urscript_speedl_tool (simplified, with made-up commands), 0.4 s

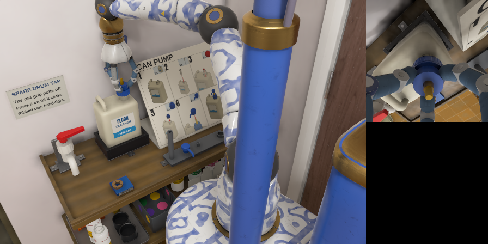R -214 551 960, 0 100 0, 80 0 -60, 29, tips 0 -21 146, 22 12 146, -18 11 146. Base. Camera 781, -2 59 81, 100 3 0

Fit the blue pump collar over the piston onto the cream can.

speedl(in_tool([0.003, -0.003, 0.001, -0.04, 0.02, 1.65]), a=5)
rq_move(229)
set_thumb([-0.003, 0.008, -0.005])
set_index([0.000, 0.003, 0.000])
set_middle([0.003, -0.010, -0.005])
set_base([0.000, 0.000, 0.000])
